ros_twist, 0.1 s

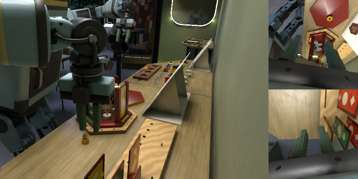R 399 -414 214, -1 0 -100, 100 -7 -1, 24. L 357 353 320, -13 -40 -91, 95 -32 1, 50. Base. Camera 533 -796 468, -7 93 -37, 99 10 4

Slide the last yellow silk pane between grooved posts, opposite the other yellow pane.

right_twist: {linear: {x: 0.068, y: -0.232, z: -0.010}, angular: {x: 0.02, y: 0.03, z: -0.55}}
right_gripper: {position: 0.024}
left_twist: {linear: {x: 0.000, y: 0.000, z: 0.000}, angular: {x: 0.00, y: 0.00, z: 0.00}}
left_gripper: {position: 0.050}
cmd_vel: {linear: {x: 0.000, y: 0.000}, angular: {z: 0.00}}
